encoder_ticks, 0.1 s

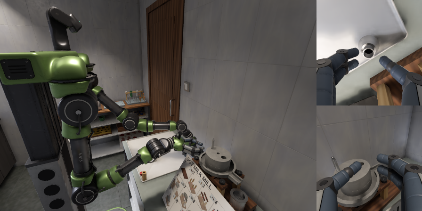R joints 0 -13 127 18 -29 78, 592 -274 332, 85 -51 -10, -52 -86 -2, 27, tips 0 -23 145, 12 22 146, -12 21 146. L joints -22 38 52 15 -52 156, 694 -50 82, 0 0 -100, 76 -65 0, 36, tips 0 27 146, 12 -26 147, -12 -26 147. Torso joints 679. Base. Camera 155 -781 805, 35 86 -36, 92 -38 -1
2045,1905,3494,2255,1715,2936,27,0,-23,145,12,22,146,-12,21,146,1799,2477,2638,2218,1456,3827,36,0,27,146,12,-26,147,-12,-26,147,679,0,0,2048

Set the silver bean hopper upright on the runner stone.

2045,1905,3494,2256,1715,2936,27,0,-23,145,12,21,146,-12,22,146,1798,2481,2617,2221,1473,3822,36,0,27,146,12,-26,147,-12,-26,147,679,0,0,2048
